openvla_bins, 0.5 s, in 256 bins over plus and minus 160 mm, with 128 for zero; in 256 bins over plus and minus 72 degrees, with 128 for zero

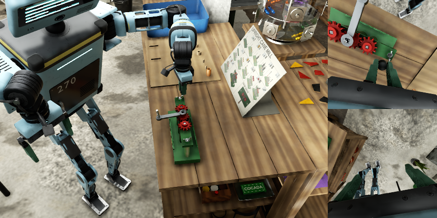R -321 100 796, 4 71 71, -61 58 -54, 110. L 83 -84 1220, 4 70 71, -28 -68 68, 21. Base. Camera 1012, -4 -71 -71

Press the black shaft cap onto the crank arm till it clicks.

128 128 128 128 128 128 255 126 179 74 129 141 140 0 128 128 128
